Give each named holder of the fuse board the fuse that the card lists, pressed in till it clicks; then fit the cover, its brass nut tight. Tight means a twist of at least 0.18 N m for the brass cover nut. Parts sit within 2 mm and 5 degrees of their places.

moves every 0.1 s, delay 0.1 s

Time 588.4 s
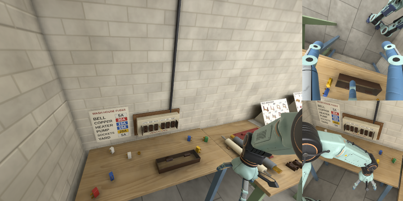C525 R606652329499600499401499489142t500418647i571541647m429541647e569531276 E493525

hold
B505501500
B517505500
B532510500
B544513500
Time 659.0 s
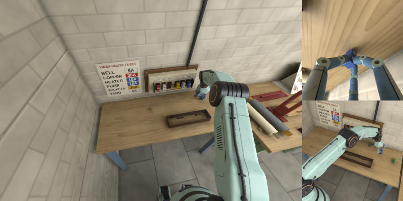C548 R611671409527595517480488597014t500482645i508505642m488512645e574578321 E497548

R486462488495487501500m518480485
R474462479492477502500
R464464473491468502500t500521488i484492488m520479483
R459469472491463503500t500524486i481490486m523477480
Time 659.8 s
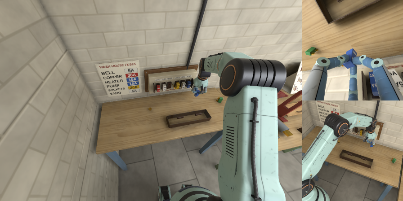C548 R586645395510598515419499558013t500482645i507504641m487510645e565548307 E497548

R450490490499457503500
R451490490501457503500
R452490491502457503500m527474474
R453490491503458503500
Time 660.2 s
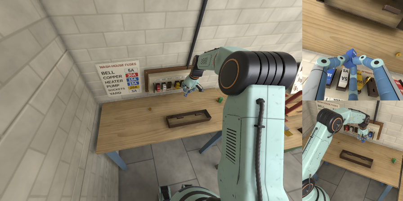C548 R564641390496599516400497497013t500482645i507504641m487510645e559542302 E497548

R456492495504462503500
R463494501504469502500
R473497511503479501500i479489483m527473474
R484500518502490501500
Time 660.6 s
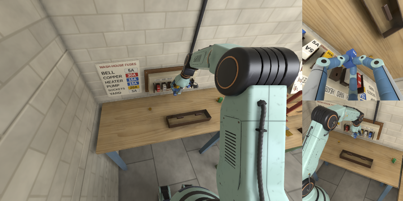C548 R545637388484597516417495444013t500482645i507504641m486510645e554539300 E497548

R492501519501496501500t500527483i482490486m524474477
R497501514t500521488i489494492m518477484
R499501507i489494493m517477484
hold
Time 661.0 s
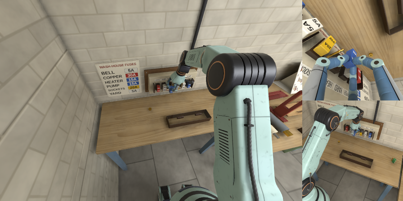C548 R540637395481597515423496436013t500482645i507504641m486510645e553545304 E497548

Ri490495494
hold
hold
hold
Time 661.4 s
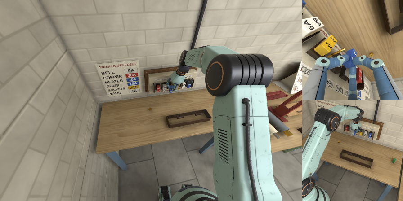C548 R540637396481597516423496436014t500481645i506504641m485509645e553545305 E497548

R501499501
hold
Rt500522487i492495495m518477484
hold
hold
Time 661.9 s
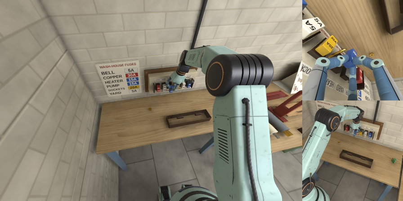C548 R540637396481597516423496436014t500481645i507504641m485509645e553545305 E497548

R499500501501501500500
R499501502503501500500
R499501503504501499500
R498501504504501499500t500523486m518476483
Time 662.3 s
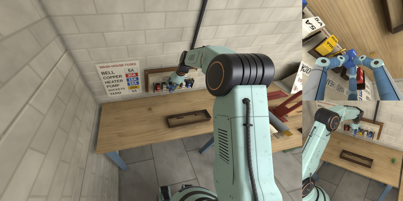C548 R540637397482597519423498437014t500481645i507504641m485509645e553545304 E497548

R498500506503501499500
R498500507
R499500506i493495495
R499500504
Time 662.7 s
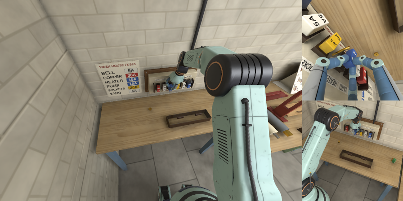C548 R540638399483596522422501438014t500482645i506504641m485509645e552545305 E497548

R499500503t500525485i492494494m520475481
Rt500527483i489492492m524473478
Rt500530480i486490489m527472474
Rt500531479i484489488m528472472
Rt500529481
R499501504502500500500t500528482i485489488
